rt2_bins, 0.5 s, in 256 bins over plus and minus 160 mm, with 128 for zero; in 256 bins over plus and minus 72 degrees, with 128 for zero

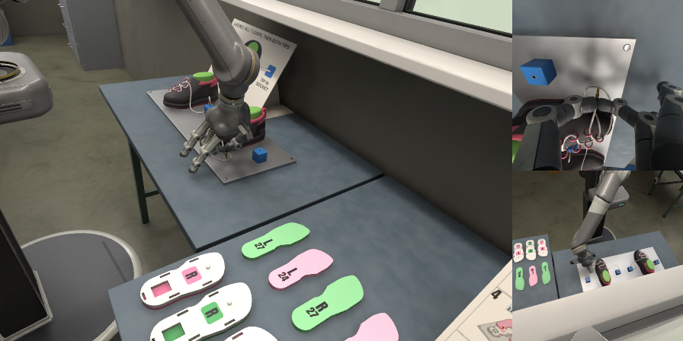R 507 -310 47, 10 24 -96, -98 16 -6, 0, tips 0 -13 158, 30 107 170, 0 8 159, -30 108 170. Base. Camera 50 -923 532, 56 59 -58, 76 -64 9

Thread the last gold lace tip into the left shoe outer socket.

0 122 123 138 101 124 193 255 128 130 126 128 122 131 128 125 126 128 121 132 128 128 128
